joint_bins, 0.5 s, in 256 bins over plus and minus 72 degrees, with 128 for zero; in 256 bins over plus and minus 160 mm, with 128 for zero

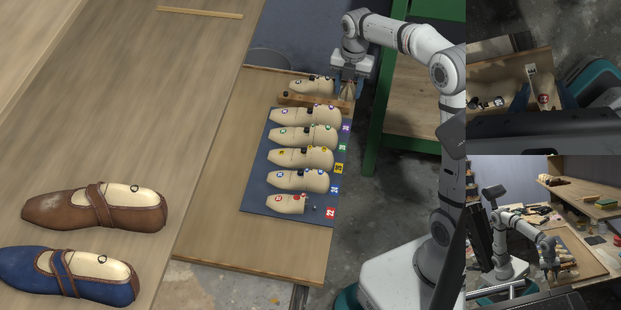R joints 0 15 97 0 69 -133, 555 -1 31, -1 0 -100, -74 -68 1, 46. Torso joints 38. Base. Camera -676 995 1293, 64 -33 -70, -46 -89 0

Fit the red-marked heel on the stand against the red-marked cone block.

128 128 129 128 127 128 15 128 128 128 128
